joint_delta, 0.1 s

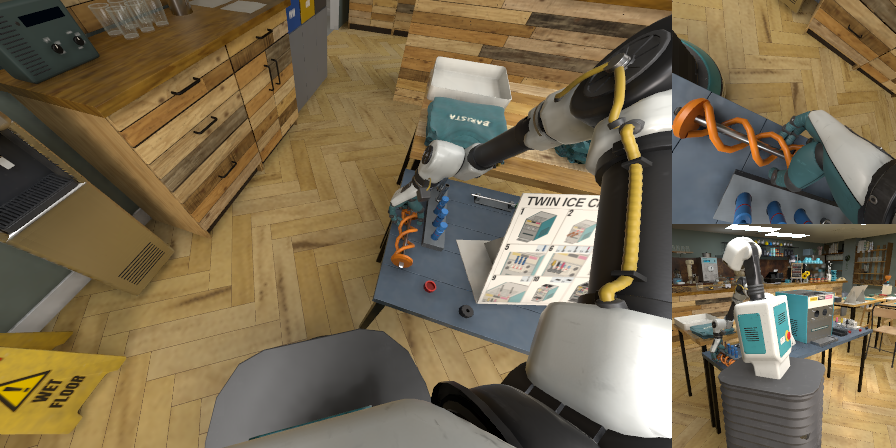R joints -54 143 87 -14 29 109, 469 -331 754, -34 -33 -88, 53 71 -47, 46, tips 15 16 124, 24 77 125, 6 77 125, -10 40 66, -21 39 60. Torso joints 234. Base. Head -12 48. Camera 134 -20 1316, 54 -13 -83, -20 -98 2

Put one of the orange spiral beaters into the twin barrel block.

R501501498501502500500t500501500i500499500m500500500r500500500l500500500 B500500500
